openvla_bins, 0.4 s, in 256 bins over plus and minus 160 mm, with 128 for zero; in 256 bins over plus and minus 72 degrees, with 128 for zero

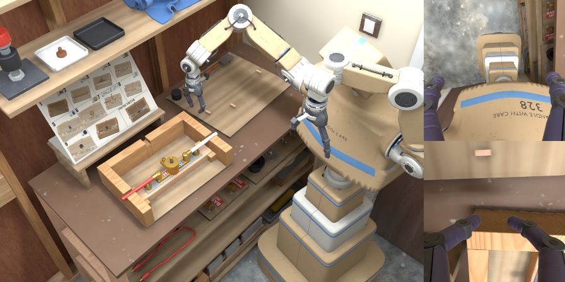R -69 -142 1924, 4 68 74, 69 51 -51, 34, tips 0 -26 146, 0 25 146. L 306 -4 1412, 5 67 74, -58 -58 57, 126, tips 0 75 146, 0 -74 147. Base. Camera 1446, -4 -67 -74

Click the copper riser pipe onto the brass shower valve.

132 83 181 128 126 124 68 128 128 128 128 128 128 128 127 128 128 128 128 255 128 128 128 128 128 128 128 128 128
